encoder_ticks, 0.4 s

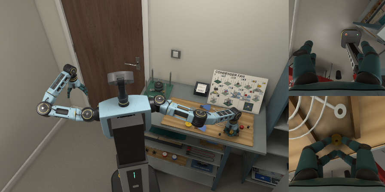R joints 98 131 -110 56 -92 74 -116, -49 -766 25, -7 -6 -100, -74 -67 9, 19, tips 18 -18 129, 19 17 130, -19 5 126, -19 -5 126. L joints 128 80 -94 121 -65 115 -44, 338 321 314, 0 0 -100, 0 -100 0, 112, tips 19 66 131, 19 -66 131, -19 -66 131, -19 66 131. Torso joints 732. Base. Camera -995 25 1457, 72 -11 -69, -18 -98 -4
3168,3536,799,2681,1005,2888,733,19,18,-18,129,19,17,130,-19,5,126,-19,-5,126,3509,2954,976,3422,1304,3352,1551,112,19,66,131,19,-66,131,-19,-66,131,-19,66,131,732,0,0,2048

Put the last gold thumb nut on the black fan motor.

3143,3543,828,2699,1009,2903,739,4,18,4,119,19,-18,111,-19,-17,113,-19,15,113,3509,2954,976,3422,1304,3352,1551,112,19,66,131,19,-66,131,-19,-66,131,-19,66,131,732,0,0,2048
